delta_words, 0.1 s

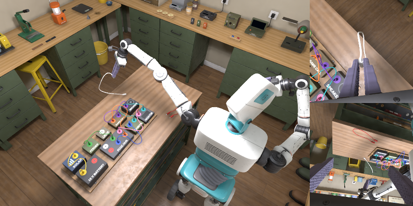R 593 944 879, -72 61 33, -41 0 -91, 128. L -277 1045 1112, -41 90 -14, -32 0 95, 11. Base. Camera 1325, 1 77 63, 100 -1 0

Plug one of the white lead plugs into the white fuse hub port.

R right 0 L left 1 up 1 away 1 tipaway 0 close 11
